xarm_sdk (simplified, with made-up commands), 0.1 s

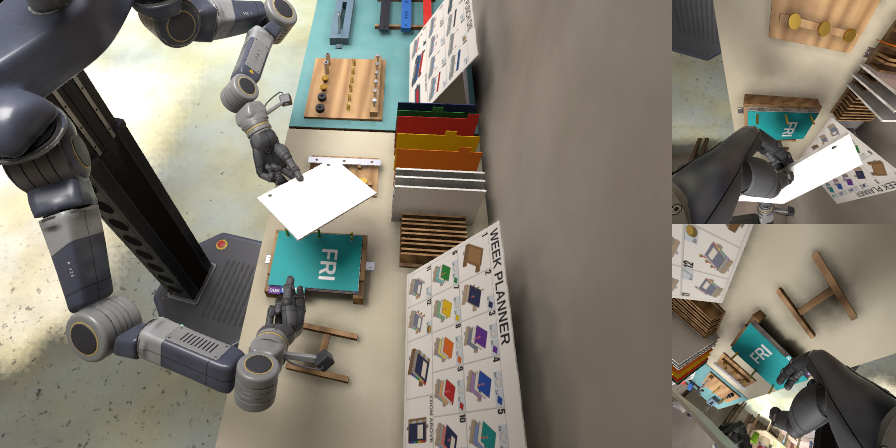R 475 -212 166, -25 97 1, 9 4 -100, 32, tips 15 23 124, 24 70 125, 6 70 126, -10 40 66, -21 39 60. L 415 19 220, 83 -56 6, 7 21 98, 0, tips 15 -42 124, 25 -54 126, 6 -56 125, -10 -43 56, -22 -42 51. Base. Camera 694 -528 956, -19 52 -84, 96 28 -5
right.set_servo_cartesian([475.0, -211.6, 166.4, -89.2, -5.5, 14.5])
right.set_gripper_position(282)
right.move_thumb(14.9, 23.3, 124.1)
right.move_index(23.8, 70.1, 125.3)
right.move_middle(6.1, 70.2, 125.5)
right.move_ring(-9.5, 40.5, 66.1)
right.move_little(-21.2, 39.2, 59.9)
left.set_servo_cartesian([415.1, 19.5, 220.2, 86.4, 12.0, 55.4])
left.set_gripper_position(0)
left.move_thumb(15.2, -41.9, 124.0)
left.move_index(24.7, -54.1, 125.6)
left.move_middle(5.9, -55.7, 124.8)
left.move_ring(-10.0, -42.9, 55.8)
left.move_little(-22.0, -41.6, 50.7)
base.move(0.0, 0.0, 0.0)

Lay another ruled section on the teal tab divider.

right.set_servo_cartesian([470.1, -214.4, 177.6, -89.5, -7.5, 16.6])
right.set_gripper_position(281)
right.move_thumb(15.0, 23.8, 123.8)
right.move_index(23.8, 70.2, 125.3)
right.move_middle(6.1, 70.3, 125.5)
right.move_ring(-9.6, 40.6, 66.1)
right.move_little(-21.0, 39.2, 59.9)
left.set_servo_cartesian([406.7, 9.6, 221.9, 86.0, 7.7, 48.4])
left.set_gripper_position(5)
left.move_thumb(19.7, -68.0, 111.9)
left.move_index(20.6, -39.6, 119.5)
left.move_middle(5.3, -43.1, 117.5)
left.move_ring(-10.3, -42.3, 56.1)
left.move_little(-21.5, -41.7, 51.0)
base.move(0.0, 0.1, 0.0)
